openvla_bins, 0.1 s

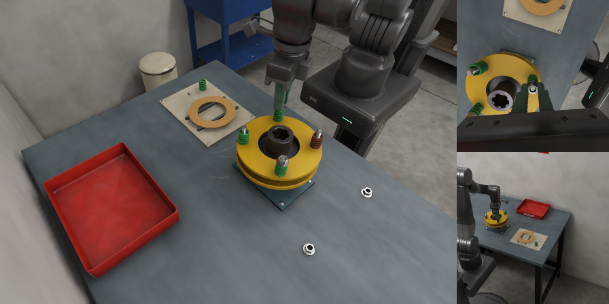R 116 -112 627, 1 64 77, 48 -68 56, 16. Base. Camera 581, -1 -64 -77

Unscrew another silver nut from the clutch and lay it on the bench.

128 128 128 128 100 95 19 128 128 128
